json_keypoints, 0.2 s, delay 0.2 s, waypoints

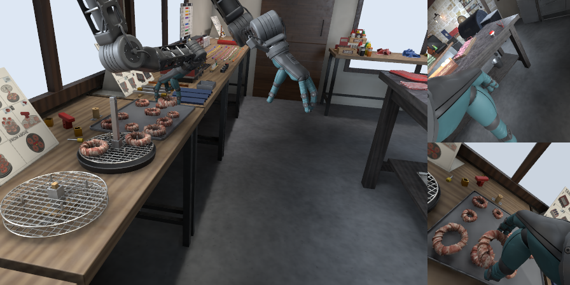R 16 130 976, 0 1 -100, -96 -29 0, 77, tips 15 1 125, 24 93 126, 7 93 125, -10 42 56. L 562 45 1102, 0 0 -100, -100 0 0, 96, tips 15 12 123, 21 -106 124, 4 -106 125, -13 -107 122. Base. Camera 886 -797 1368, -51 75 -42, 81 58 5
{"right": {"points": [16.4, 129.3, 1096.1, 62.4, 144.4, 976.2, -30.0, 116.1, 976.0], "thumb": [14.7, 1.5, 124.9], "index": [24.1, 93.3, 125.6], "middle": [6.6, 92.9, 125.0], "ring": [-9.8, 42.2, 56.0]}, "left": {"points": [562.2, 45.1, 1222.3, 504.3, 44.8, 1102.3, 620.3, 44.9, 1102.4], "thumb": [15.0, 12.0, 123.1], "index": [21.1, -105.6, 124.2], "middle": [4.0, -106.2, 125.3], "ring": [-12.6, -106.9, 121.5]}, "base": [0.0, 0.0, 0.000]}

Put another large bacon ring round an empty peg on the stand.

{"right": {"points": [15.9, 129.0, 1096.2, 54.9, 141.5, 976.2, -23.6, 118.6, 976.2], "thumb": [14.8, 14.6, 124.8], "index": [23.7, 87.3, 126.5], "middle": [6.5, 86.6, 124.6], "ring": [-9.8, 41.4, 56.6]}, "left": {"points": [561.5, 44.6, 1221.6, 503.4, 44.6, 1101.6, 619.4, 44.7, 1101.5]}, "base": [38.4, -85.1, 0.183]}
